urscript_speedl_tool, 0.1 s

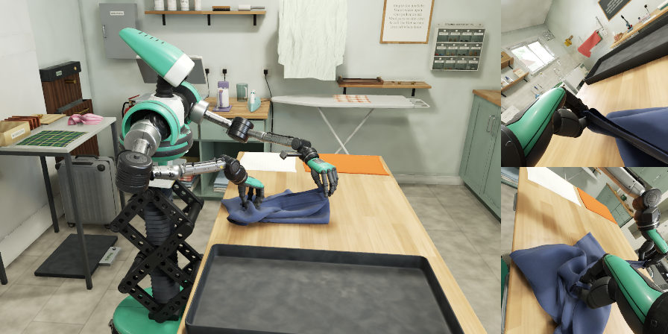R -3 685 1373, 3 100 2, 71 -4 70, 2, tips 15 34 124, 21 49 125, 1 51 127, -12 47 121, -28 49 109. L 271 640 1369, 22 90 -38, -44 44 78, 0, tips 17 -45 122, 22 -57 127, 4 -53 126, -13 -47 122, -28 -49 109. Base. Camera 879, 0 37 93, 100 0 0

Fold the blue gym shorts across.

speedl(in_tool([0.000, 0.000, 0.000, 0.00, 0.00, 0.00]), a=5) # right
rq_move(255) # right
set_thumb([0.000, 0.000, 0.000]) # right
set_index([0.000, 0.000, 0.000]) # right
set_middle([0.000, 0.000, 0.000]) # right
set_ring([0.000, 0.000, 0.000]) # right
set_little([0.000, 0.000, 0.000]) # right
speedl(in_tool([-0.006, 0.001, 0.001, 0.00, 0.00, 0.00]), a=5) # left
rq_move(255) # left
set_thumb([0.000, 0.000, 0.000]) # left
set_index([0.000, 0.000, 0.000]) # left
set_middle([0.000, 0.000, 0.000]) # left
set_ring([0.000, 0.000, 0.000]) # left
set_little([0.000, 0.000, 0.000]) # left
set_base([0.000, 0.000, 0.00])
